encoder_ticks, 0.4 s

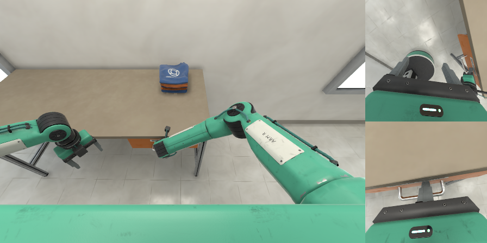R joints 68 -5 -126 73 -147 61 -65, 571 95 734, 58 1 -81, 0 -100 -1, 0. L joints 70 82 -94 129 73 -74 -81, 387 390 949, -1 0 -100, 77 -64 -1, 90. Torso joints 735. Base. Head 0 52. Camera 129 3 1518, 61 0 -79, 0 -100 0
2818,1992,614,2883,370,2738,1304,0,2849,2978,981,3511,2879,1202,1129,90,735,0,0,2048,2047,2639

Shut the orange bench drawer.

2818,1992,613,2886,365,2742,1309,0,2849,2979,981,3511,2879,1202,1129,90,735,0,0,2048,2047,2639
